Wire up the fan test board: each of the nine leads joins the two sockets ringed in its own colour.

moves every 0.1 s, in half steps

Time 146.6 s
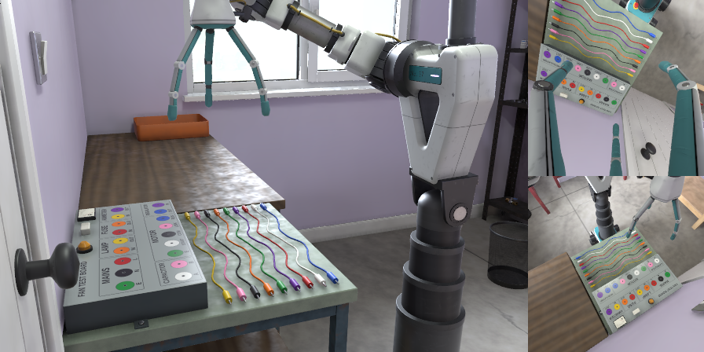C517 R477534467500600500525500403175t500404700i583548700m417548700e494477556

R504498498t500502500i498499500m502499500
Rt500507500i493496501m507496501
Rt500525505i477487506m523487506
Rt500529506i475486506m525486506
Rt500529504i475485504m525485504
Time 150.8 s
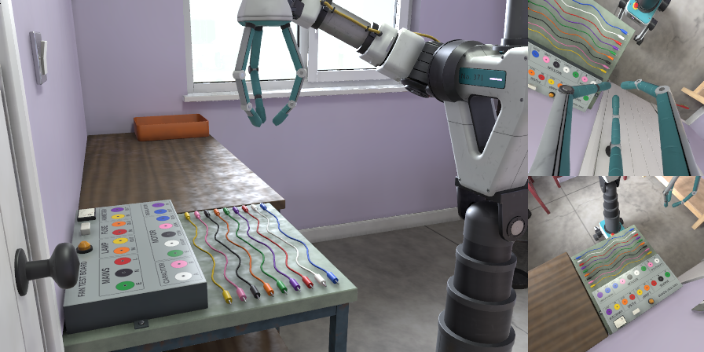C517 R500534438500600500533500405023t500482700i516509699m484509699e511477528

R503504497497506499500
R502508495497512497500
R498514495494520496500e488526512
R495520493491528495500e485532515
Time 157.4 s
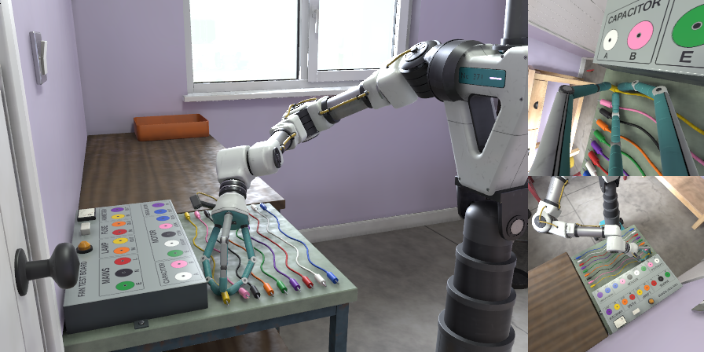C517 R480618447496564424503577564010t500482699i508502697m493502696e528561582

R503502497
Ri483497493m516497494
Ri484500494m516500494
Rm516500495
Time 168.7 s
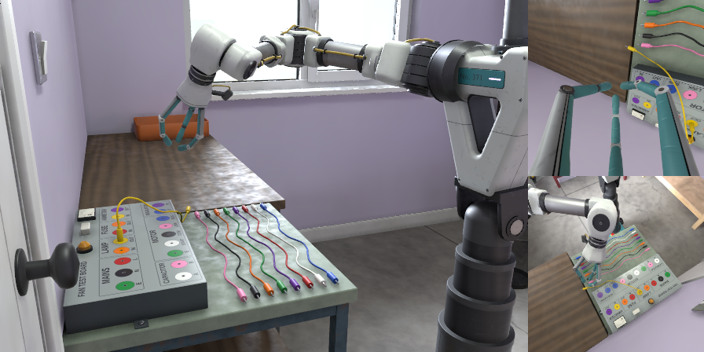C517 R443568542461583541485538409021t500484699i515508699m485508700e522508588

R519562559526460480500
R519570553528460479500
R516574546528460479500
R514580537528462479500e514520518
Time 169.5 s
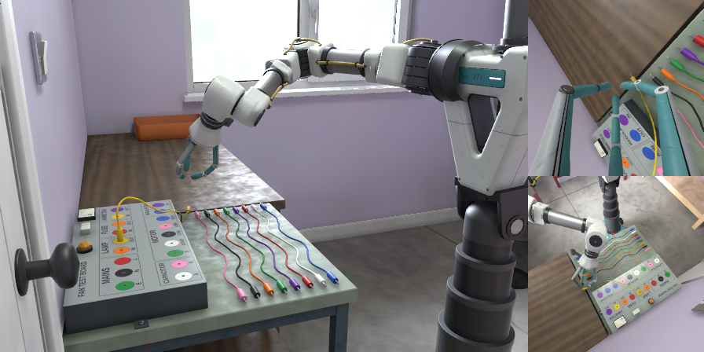C517 R447593555460578548533561428021t500484699i515508699m485508700e527516594

R506590504526462480500
R504586500520472485500
R504578500
R504556498505492498500
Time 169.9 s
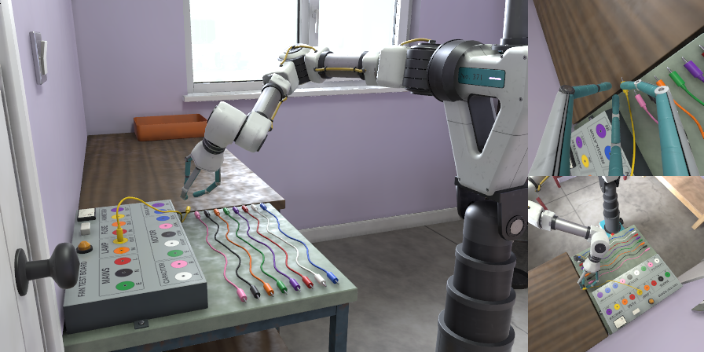C517 R447607555459577550548564440021t500484699i515508699m485508700e524520591

R502532499
hold
Re500496500
hold
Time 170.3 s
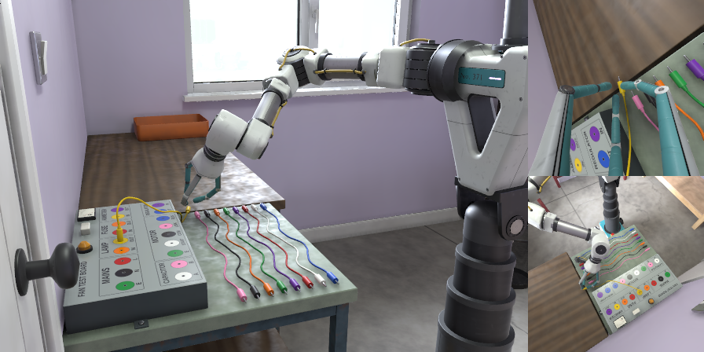C517 R447610555458576550549565441021t500484699i515508699m485508700e524522591

hold
hold
hold
R492512492499514498500
R485528487499526498500
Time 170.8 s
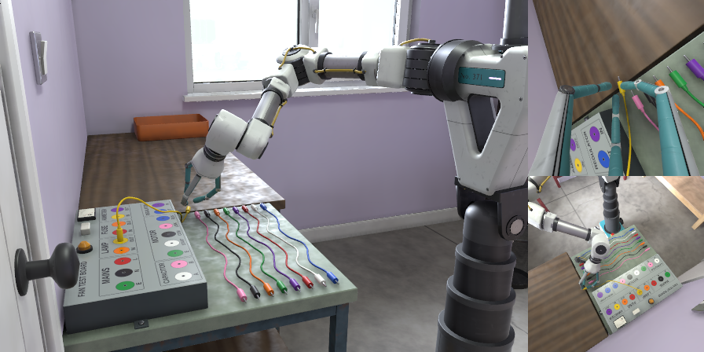C517 R447610555459576550548565441021t500484699i515508699m485508700e523521590

R485542485499526498500
R491544489
R498532496
hold
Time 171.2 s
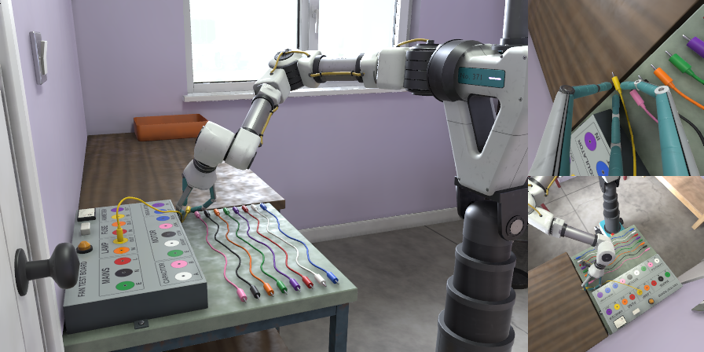C517 R445617554466577554542564435021t500484699i515508699m485508700e518524583

hold
Rm500502500
Ri500502501m500503500
Ri500503501
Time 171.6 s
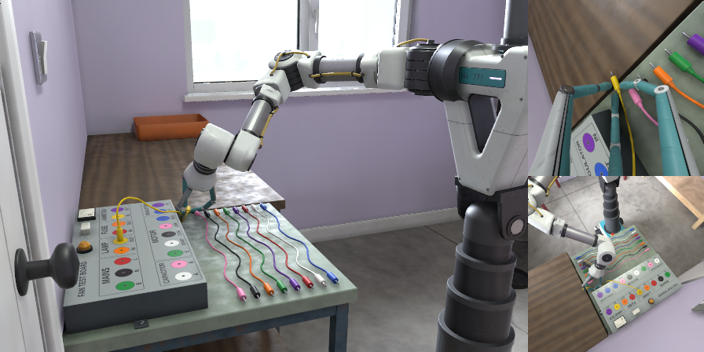C517 R445617553466577554541564435019t500484699i515506699m486506699e518524583

Rt500497500i481491493m519491493
Ri477489490m523489490
Rm520490491
Rt500499500i484497494m515497494
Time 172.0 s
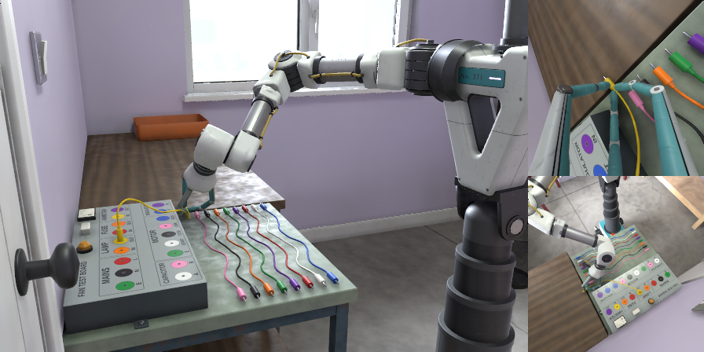C517 R445618554466577554542564435010t500480699i507499695m494499695e518524583

Ri484500495m515500495
R504496498
Ri484499494
hold
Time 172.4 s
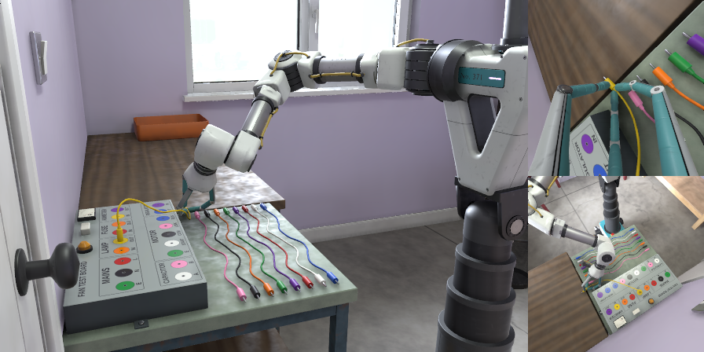C517 R445618554466577554542564435010t500480699i507500696m494500696e518524583

hold
hold
R503466497491506500500
R502438495480510500500
R500420491469516498500
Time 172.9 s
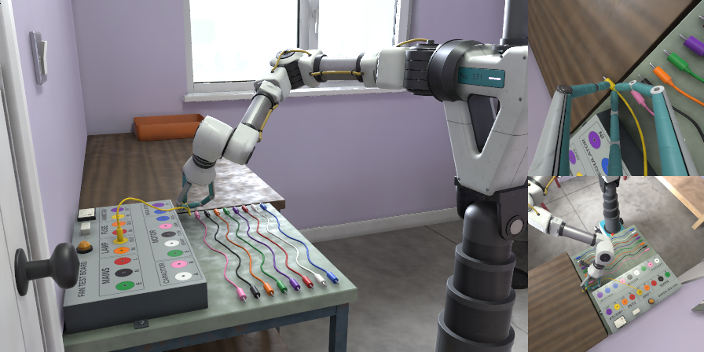C517 R445615553467579552540561432010t500480699i507500696m494500696e519523585

R501420487461520500500
R497426479458522499500e528468534
R497432473455522498500
R492434466455522498500
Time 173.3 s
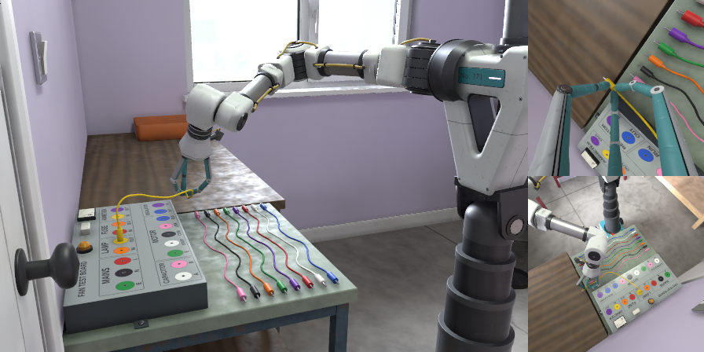C517 R445603549473590534531542414010t500480699i507500696m494500696e524518591

R488440464454522499500
R483446462454522499500
R476450460454522499500
R473454459454522499500
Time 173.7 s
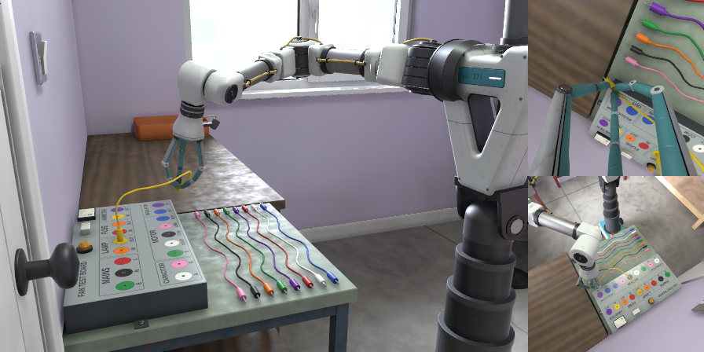C517 R442595542477596513520518404010t500480699i507500696m494500696e526515593

R469458459455522498500
R467460460455522498500
R463464461454522499500
R462466462454522499500
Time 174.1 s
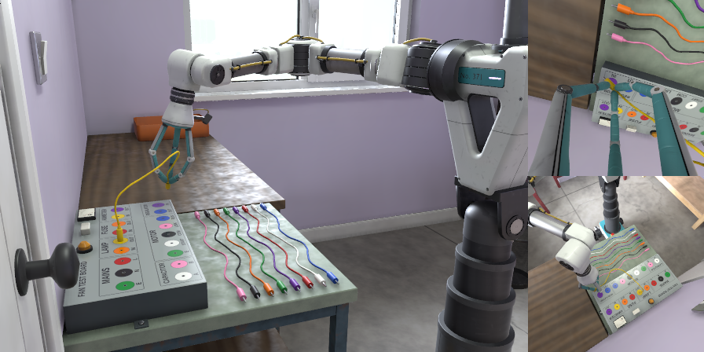C517 R436589534479597492508493401010t500480699i507500696m494500696e527515594

R458468464454522499500
R456470465454522499500
R454472465454522499500
R452474466454522500500e490504491
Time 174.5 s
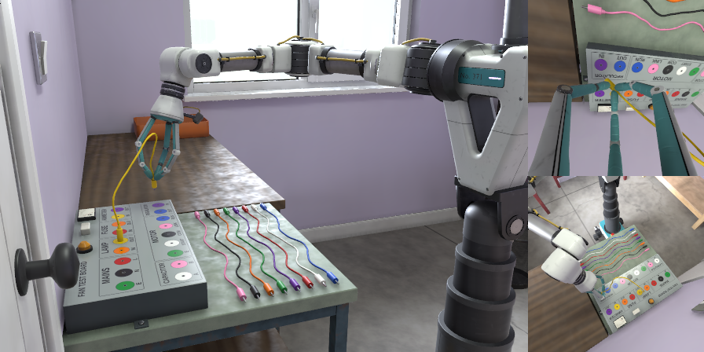C517 R429585527477593470496468405010t500480699i507500696m494500696e526516593

R453476468455522498500
R450478470456522500500
R450480470454522499500
R448488471454522500500
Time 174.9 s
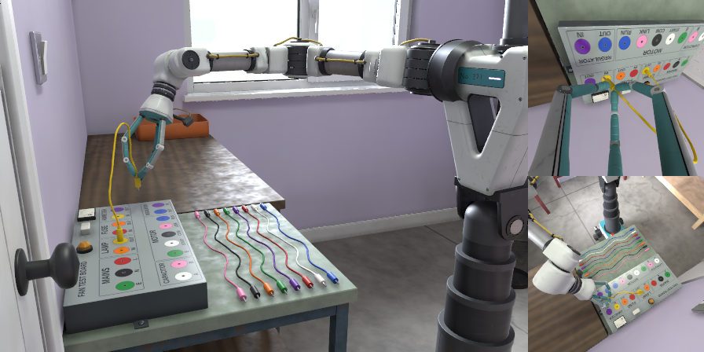C517 R420581521474583451484446417010t500480699i507500696m494500696e525517592

R449492472454522499500
R449508474454522499500
R455524478456522500500
R468544486467518499500
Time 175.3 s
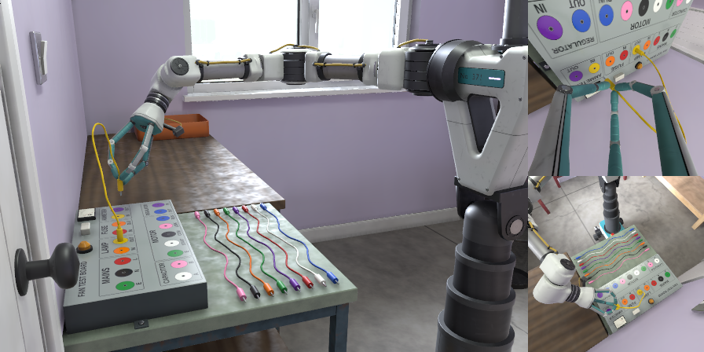C517 R411583516468569436475428435010t500480699i507500696m494500696e523521590

R482554493e490530487
R494544496
R500528496
hold
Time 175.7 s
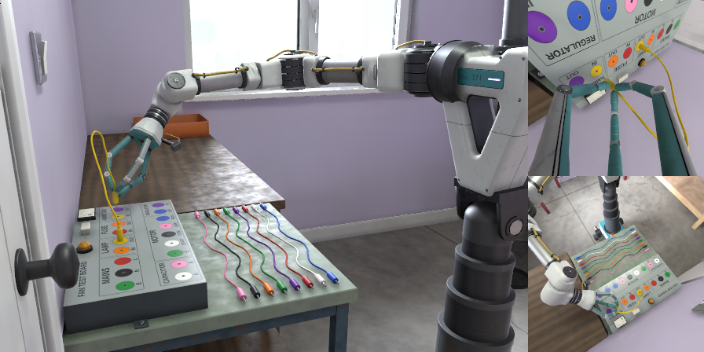C517 R409589515465566433473425440010t500480699i507500696m494500696e522525589

R504502498
hold
hold
hold
hold
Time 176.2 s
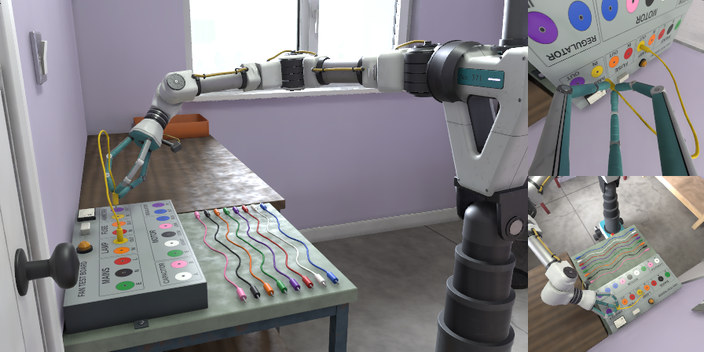C517 R409590515465566433473425440010t500480699i507500696m494500696e522525589

hold
hold
R504494498
hold
hold
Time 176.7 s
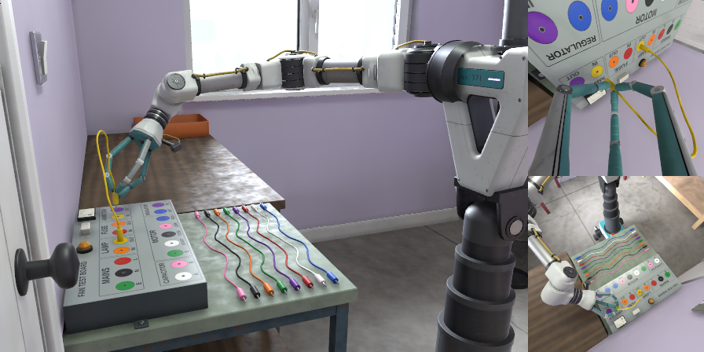C517 R409590515465566433473425440010t500480699i507500696m494500696e522525589

hold
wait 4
R503508497507500495500
R503518497510500493500
R503522497510500493500
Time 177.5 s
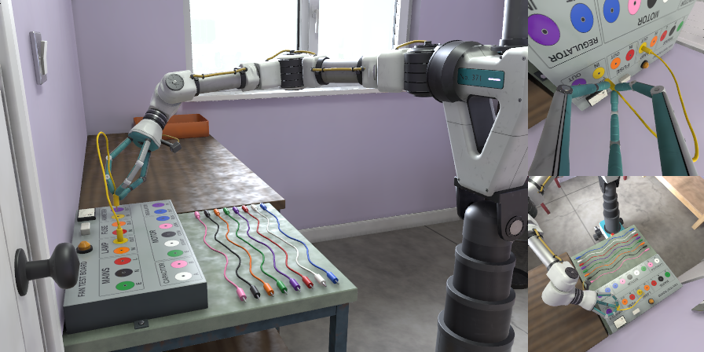C517 R409592515467568435471427438010t500480699i507500696m494500696e521525588

R503518497
R504514498
R504512500502500499500
R504512500
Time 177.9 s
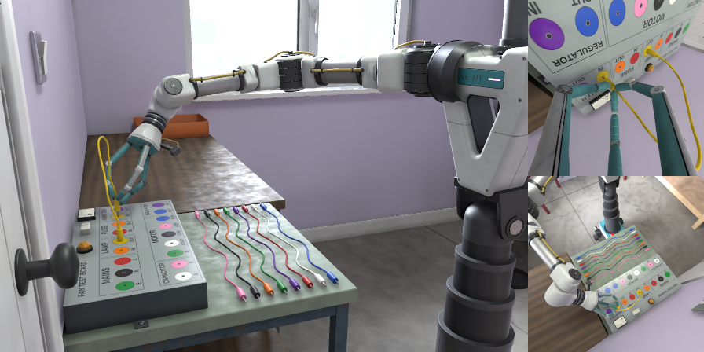C517 R409595515468570436470429437010t500480699i507500696m494500696e520525586

R504512500
R504512500
R504516500
R505518502
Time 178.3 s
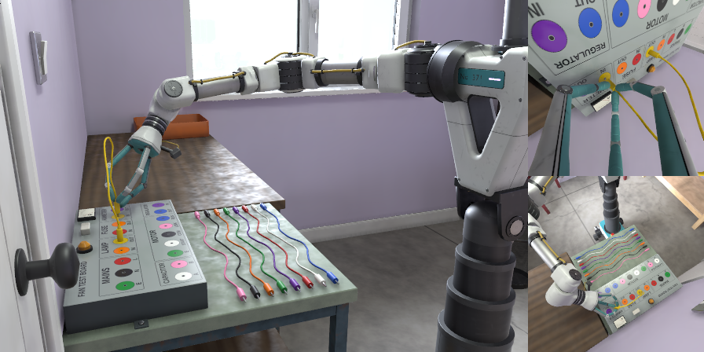C517 R409596516468570436470429437010t500480699i507502696m494502696e520526586

R507522501
R508524503
R509526505
R509526505
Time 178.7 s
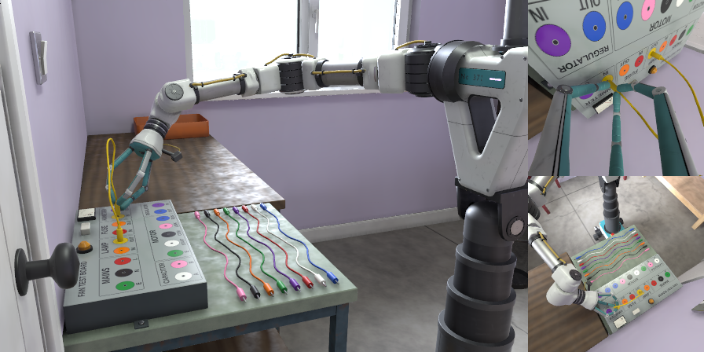C517 R410598516467570436470428437012t500480699i508505696m494506696e520527586

R510530507
R510534507
R510536507
Ri484489493m515489494
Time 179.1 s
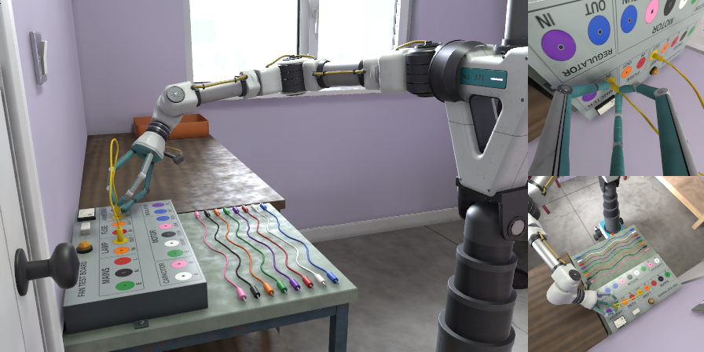C517 R410600517467569436471428437017t500480699i508509697m494510696e521528587

Ri484489493m515489494
hold
hold
hold
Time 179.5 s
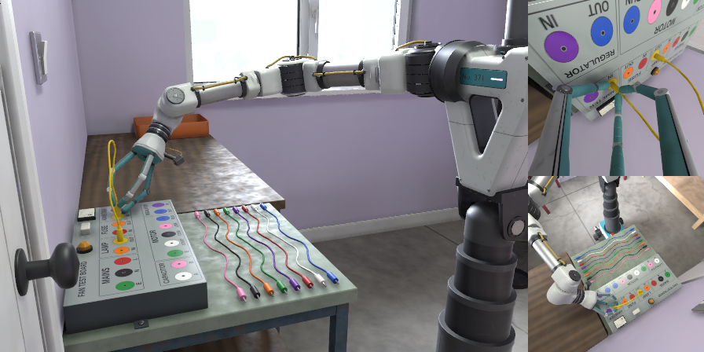C517 R410601517467569436471428438017t500480699i507509696m493510697e521529587

hold
hold
hold
R506508499t500503500i508499503m493498503
R504496498t500505499i501495501m500494501
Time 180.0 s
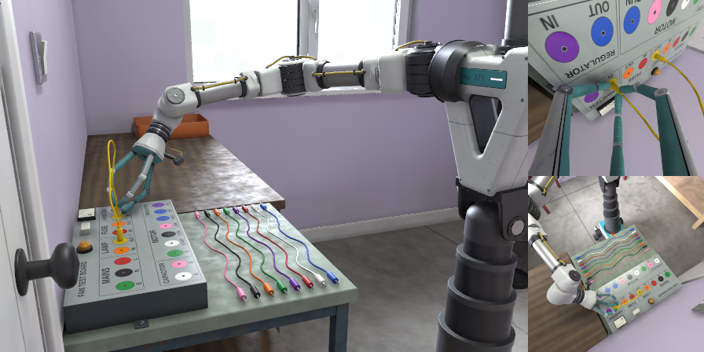C517 R411601517467569436470428437018t500482699i509510698m491511698e521529587

R503492497t500507498i498493500m503493499e495488493
R503486497t500501500i504501501m495497501e496490495
R507482501t500498501m493497502
R510472507501502497500i506505502m492499502
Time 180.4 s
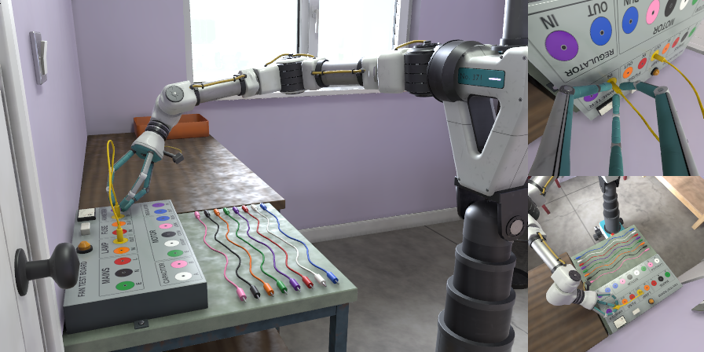C517 R411600518468570436470429437020t500484699i514508699m486507700e521527587

R510438507500508491500i502502501m497500501
R508402503499514483500i500500501m500501499
R505378498498522475500i499500500m501501500
R506370493497526469500m501501500e490446487
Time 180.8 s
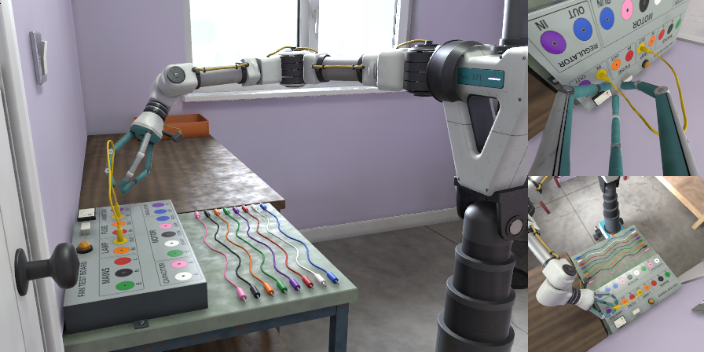C517 R411586518470573438458432440022t500483699i515509700m485508700e522522589

R507372490497530464500e484444479
R510372487498532461500e481440471
R516374482498532461500e483440470
R523376477498534461500
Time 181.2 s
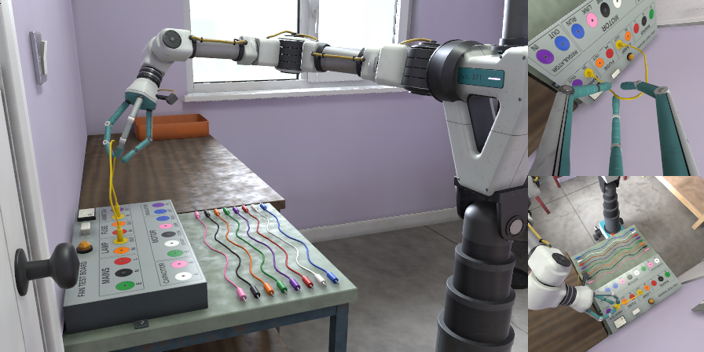C517 R413566517475578442436442450021t500483699i514509700m485509700e520513586

R533382466498532461500
R544390457498532461500
R556402445498532461500
R568416435498532461500
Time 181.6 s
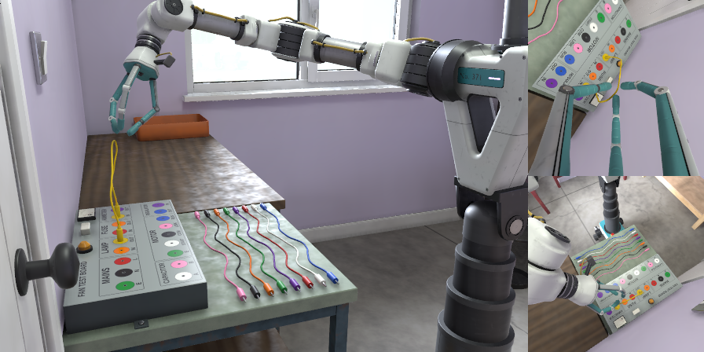C517 R420550510482582445417457464021t500483699i514509700m485509700e519504583

R575432428498534461500e501460487
R581446421498534461500
R584458417496534460500
R587468416496532460500
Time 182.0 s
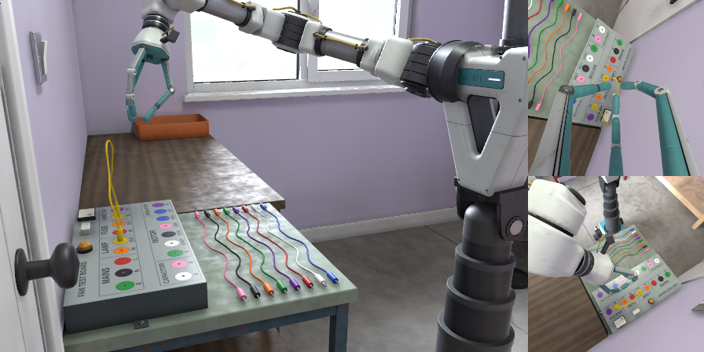C517 R432542498489584447405476481021t500483699i514509700m485509700e520498581

R587478416496532460500
R589484415498532461500e497482488
R589492413498532461500e499478487
R590498412498532461500
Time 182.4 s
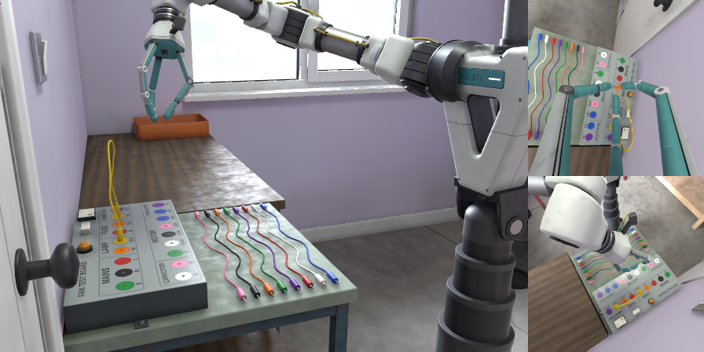C517 R447540484497585447400496499021t500483699i514509700m485509700e520495580

R590504412496532460500
R589512415496532460500
R587518416496532460500
R588526418498532460500e495496489
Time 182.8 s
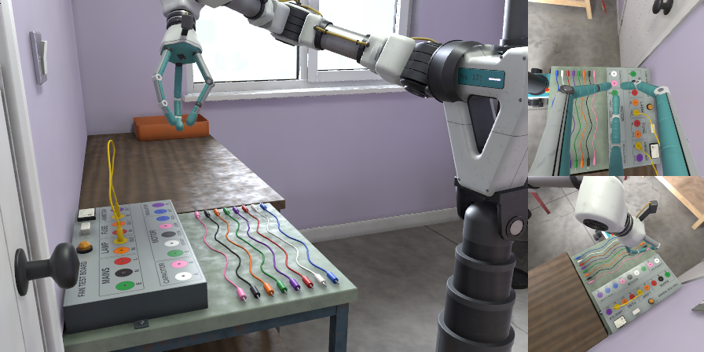C517 R459541473505583445402515515021t500483699i514509700m485509700e519493578

R586536418498534461500e493498488
R584546422498534461500e493500490
R578560429497532462500e492508492
R570574435496532460500
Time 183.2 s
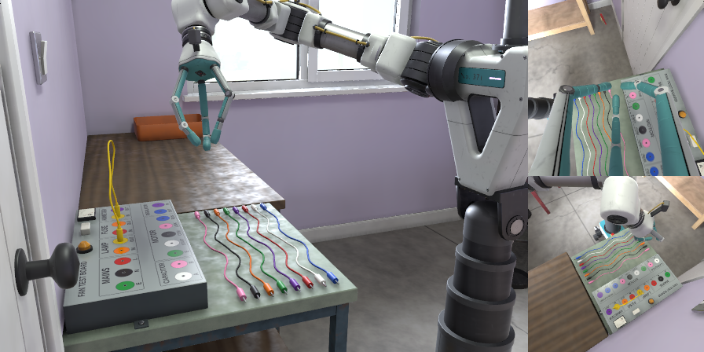C517 R474549459513581442414538533021t500483699i514509700m485509700e518492575

R560590443496532460500
R551600451496532460500
R540608463497534462500
R532614473497534462500e485544496
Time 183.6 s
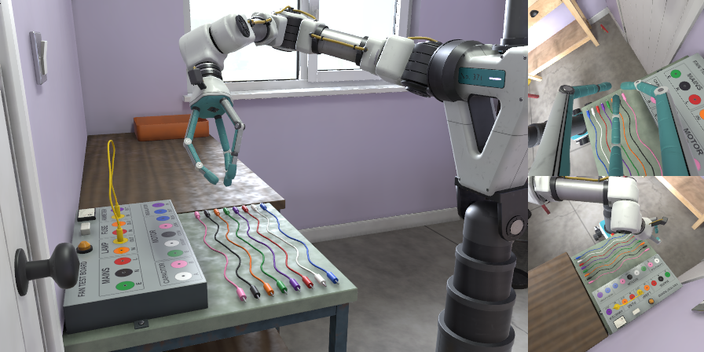C517 R482565451519576438431556547021t500483699i514509700m485509700e515497574

R522618481498534461500
R516620486497532462500
R512624493497532462500
R507626497497532462500
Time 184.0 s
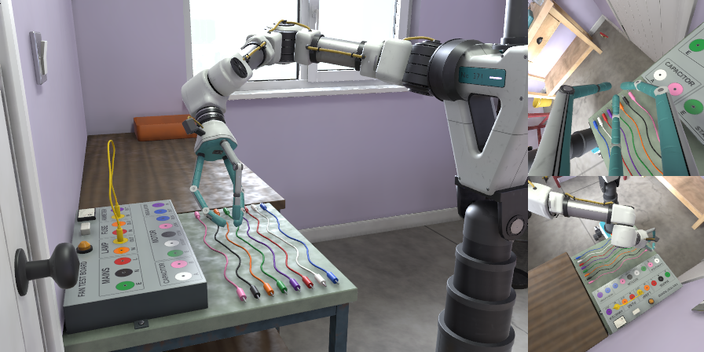C517 R484582448523571433451567555021t500483699i514509700m485509700e513505572

R504624500498534461500e486568493
R504622500497532464500e485568487
R504610498500524474500
R504592498500514485500
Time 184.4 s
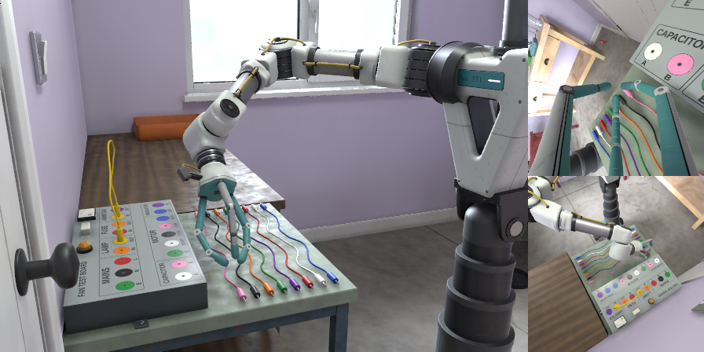C517 R484603448525565428477576561021t500483699i514509700m485509700e511515571

R504560498
R504534500
R502514499
hold
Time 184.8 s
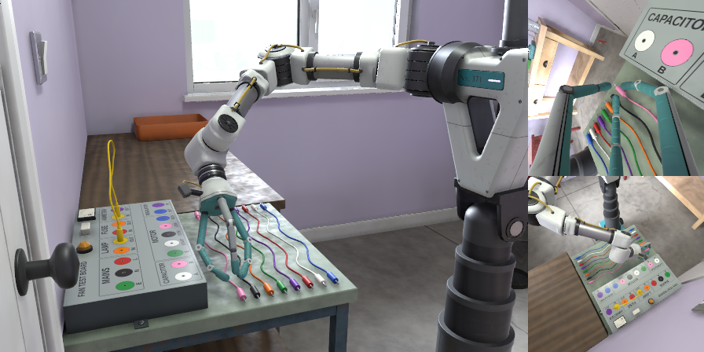C517 R484610448525565428479576561021t500483699i514509700m485509700e510519569

hold
hold
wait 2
R512512503500502500500
R519530505
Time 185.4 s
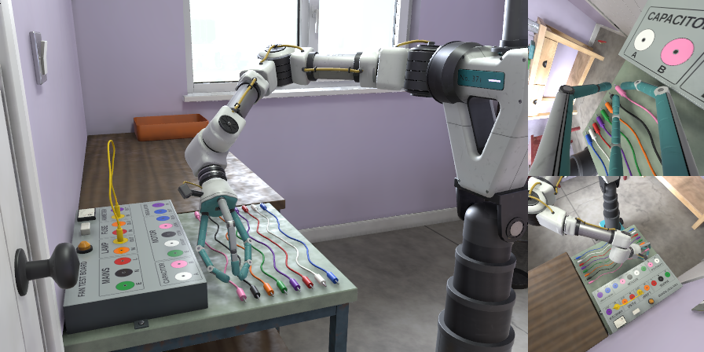C517 R485611448524565428479576561021t500483699i514509700m485509700e510520569

R520544506
R512546503498502501500
R507534501
hold
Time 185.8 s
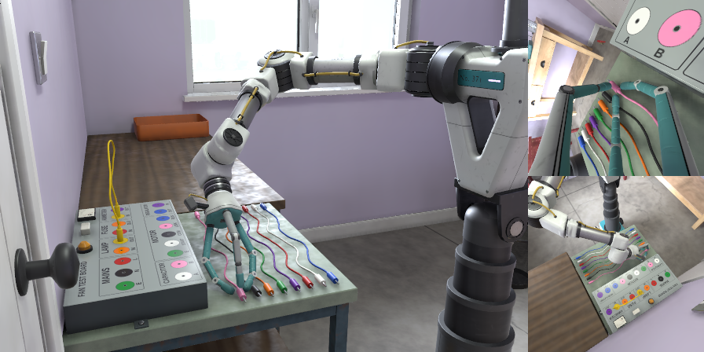C517 R487617449524564427480577561020t500483699i514507699m485507699e510523570

R502506499500500500500
hold
hold
R504502498i501503501m500504500
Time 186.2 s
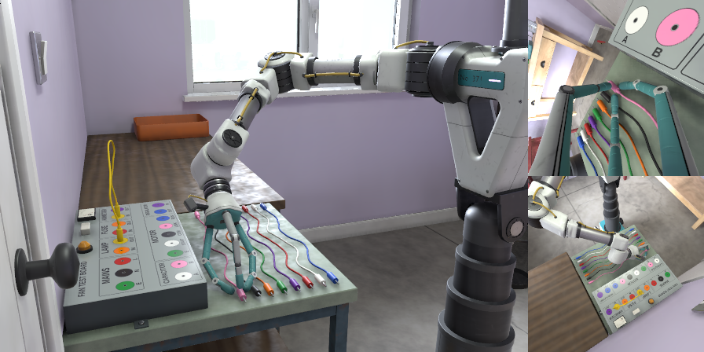C517 R486617449524564427480577561019t500483699i513506699m485505699e510524570

Rt500497500i477489490m522490491
Rm524490490
hold
Ri484498494m516499494
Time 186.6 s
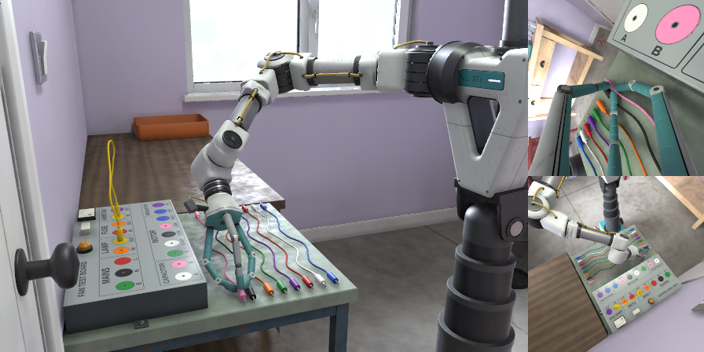C517 R487618449524564427480577561010t500480699i507499696m493498696e510524570

Ri484500494m515500495
hold
Ri484499494
hold
